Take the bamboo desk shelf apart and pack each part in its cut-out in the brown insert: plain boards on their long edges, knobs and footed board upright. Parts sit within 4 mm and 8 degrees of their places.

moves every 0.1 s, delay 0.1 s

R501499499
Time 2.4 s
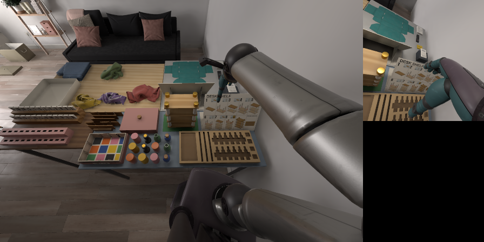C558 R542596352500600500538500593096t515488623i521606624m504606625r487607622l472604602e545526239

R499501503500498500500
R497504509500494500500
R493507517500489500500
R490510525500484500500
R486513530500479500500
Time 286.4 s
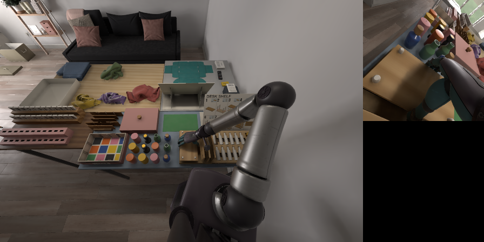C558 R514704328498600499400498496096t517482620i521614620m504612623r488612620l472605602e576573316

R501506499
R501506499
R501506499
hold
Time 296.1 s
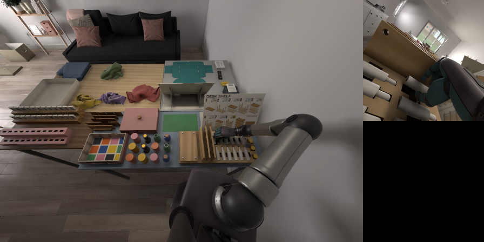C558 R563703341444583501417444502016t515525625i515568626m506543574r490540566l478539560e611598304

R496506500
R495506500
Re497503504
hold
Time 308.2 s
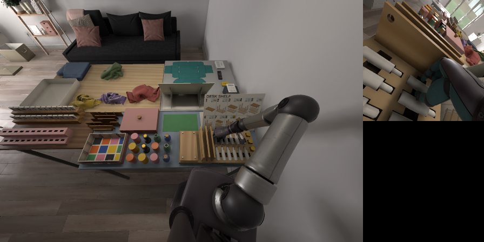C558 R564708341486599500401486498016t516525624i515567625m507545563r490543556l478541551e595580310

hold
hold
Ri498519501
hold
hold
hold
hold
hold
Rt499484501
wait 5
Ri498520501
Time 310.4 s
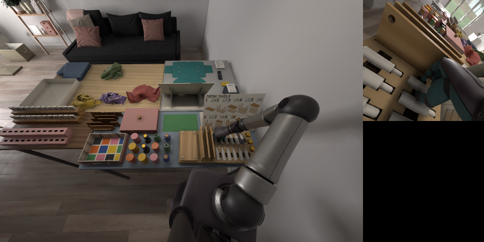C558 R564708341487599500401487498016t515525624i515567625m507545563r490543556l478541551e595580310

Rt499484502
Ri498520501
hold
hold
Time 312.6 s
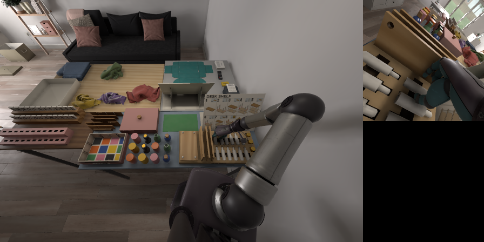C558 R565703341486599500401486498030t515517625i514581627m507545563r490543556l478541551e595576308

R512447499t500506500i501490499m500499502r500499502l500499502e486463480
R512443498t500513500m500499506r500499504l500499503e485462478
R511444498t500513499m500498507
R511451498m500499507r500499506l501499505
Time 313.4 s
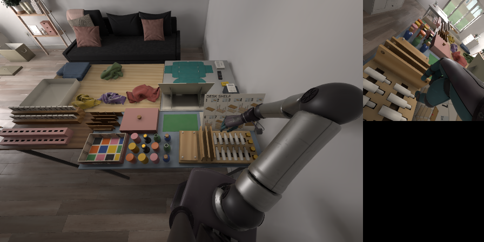C558 R572674341486599500401486498016t515525624i515569626m507543572r490541564l479539558e588556296

hold
hold
hold
hold
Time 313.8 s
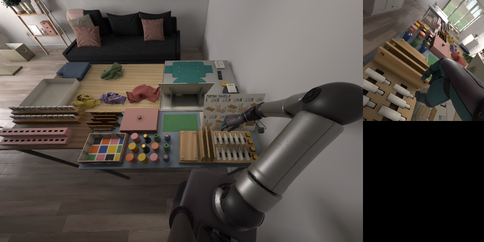C558 R572672341486599500401486498016t515525624i515569626m507544574r490541566l479539560e588555295

hold
hold
hold
hold
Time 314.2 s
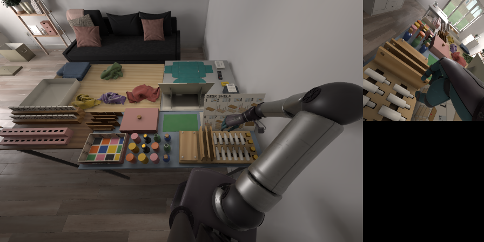C558 R572672341486599500401486498016t515525624i515569626m507544574r490541566l479539560e588555295

hold
hold
hold
hold
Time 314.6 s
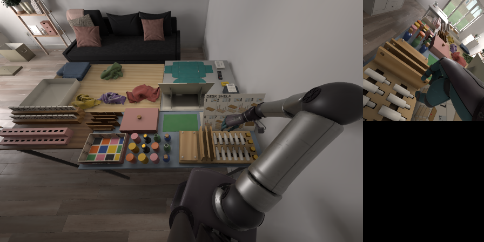C558 R572672341486599500401486498016t515525624i515569626m507544574r490541566l479539560e588555295

hold
hold
hold
hold
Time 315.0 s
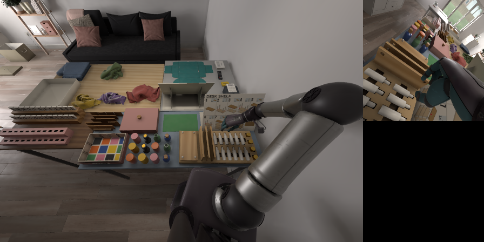C558 R572672341486599500401486498016t515525624i515569626m507544574r490541566l479539560e588555295

done
